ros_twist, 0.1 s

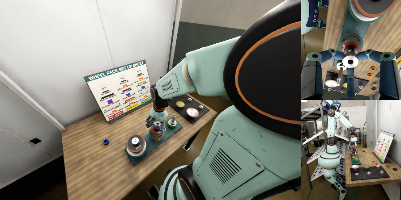R 275 -65 1022, 1 1 -100, 98 -17 1, 33, tips 0 -26 132, 21 12 132, -21 12 132. Base. Head -36 44. Camera 38 161 1536, 58 -43 -69, -59 -80 0

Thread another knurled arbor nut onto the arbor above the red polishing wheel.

twist: {linear: {x: 0.006, y: 0.001, z: -0.037}, angular: {x: 0.00, y: 0.00, z: 0.00}}
gripper: {position: 0.019}
thumb: {thumb_x: 0.000, thumb_y: 0.000, thumb_z: 0.000}
index: {index_x: 0.000, index_y: 0.000, index_z: 0.000}
middle: {middle_x: 0.000, middle_y: 0.000, middle_z: 0.000}
cmd_vel: {linear: {x: 0.000, y: 0.000}, angular: {z: 0.00}}
head: {pan: 0.00, tilt: 0.00}
